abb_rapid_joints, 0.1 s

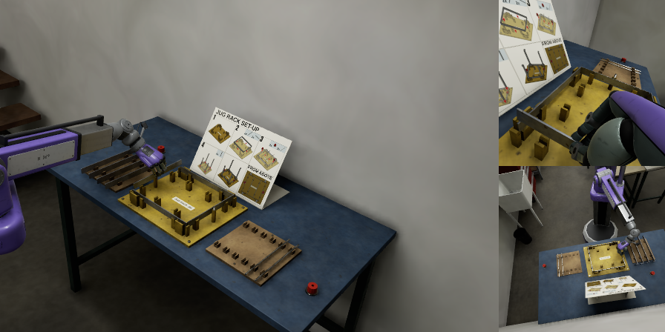R joints -35 78 150 -46 -69 121, 696 286 85, 39 14 -91, 42 -91 4, 0, tips 16 41 121, 22 54 121, 5 54 122, -12 53 119, -27 52 107. Torso joints 698. Base. Camera 113 -1299 1105, 46 73 -50, 87 -49 9
MoveAbsJ [-34.6,78.3,150.2,-46.4,-68.9,121.4], vmax, fine, tool0;
g_MoveTo 0.0;
Set_thumb [16.1,41.0,120.8];
Set_index [21.5,53.7,120.8];
Set_middle [4.7,53.6,122.0];
Set_ring [-12.2,52.6,118.9];
Set_little [-26.9,52.5,106.7];
Set_torso [697.6];
Set_base [0.0,0.0,0.0];

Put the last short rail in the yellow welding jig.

MoveAbsJ [-34.6,77.8,151.1,-46.4,-68.6,121.7], vmax, fine, tool0;
Set_thumb [19.1,65.0,107.9];
Set_index [19.9,41.6,116.0];
Set_middle [4.9,48.3,119.3];
Set_ring [-11.9,49.2,117.5];
Set_little [-27.7,52.4,107.0];
